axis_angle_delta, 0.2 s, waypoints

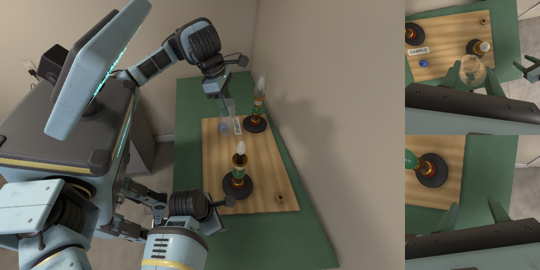R 431 -192 953, 38 13 -92, 31 -95 -1, 59. L 486 74 1190, 29 -13 -95, -39 -92 1, 47. Base. Camera 419 -413 1598, -3 68 -74, 100 -4 -8

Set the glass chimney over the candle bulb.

right position: 0.0 0.0 0.0; rotation: 0.10 0.39 -0.91 0.6; gripper: 5.8
left position: 0.5 -3.4 2.3; rotation: -0.39 -0.48 -0.79 0.5; gripper: 4.2
base: 0.0 0.0 0.0
